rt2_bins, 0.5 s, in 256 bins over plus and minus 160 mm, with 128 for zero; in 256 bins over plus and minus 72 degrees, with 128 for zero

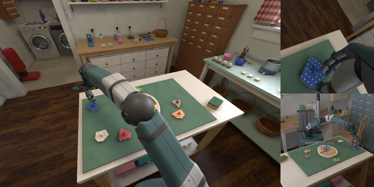R 535 472 68, -21 -19 -96, 70 65 -28, 24, tips 16 27 125, 24 67 125, 7 66 125. Base. Camera 25 174 574, 75 0 -66, 0 -100 0

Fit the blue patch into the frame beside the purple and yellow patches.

0 129 138 121 127 127 131 192 128 128 128 128 128 128 128 128 128 128 128 128
